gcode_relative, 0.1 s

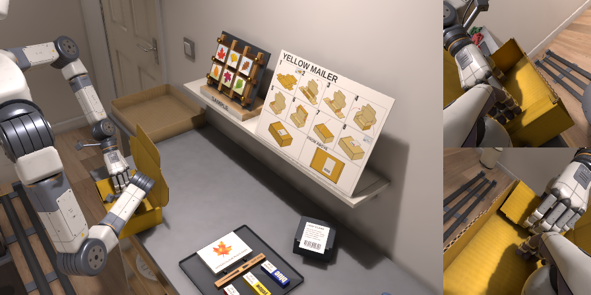R 356 -42 837, 2 1 -100, 13 99 1, 80, tips 16 -1 125, 21 94 126, 4 94 125, -13 95 121, -28 95 107. L 356 87 859, -1 -9 -100, 13 99 -9, 46, tips 15 -17 124, 21 -78 125, 4 -78 125, -12 -77 121, -27 -79 109. Base. Camera -53 -1118 1899, 49 65 -58, 79 -61 -1

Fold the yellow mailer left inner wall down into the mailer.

T1 G91 G1 X0.0 Y0.0 Z0.0 A0.0 B0.0 C0.0 S78.3
T2 G91 G1 X0.4 Y1.8 Z-0.4 A0.0 B0.0 C0.0 S45.1
T2 M100 (thumb) 0.0 -1.1 0.1
T2 M100 (index) 0.0 2.4 0.0
T2 M100 (little) 0.0 0.9 0.0
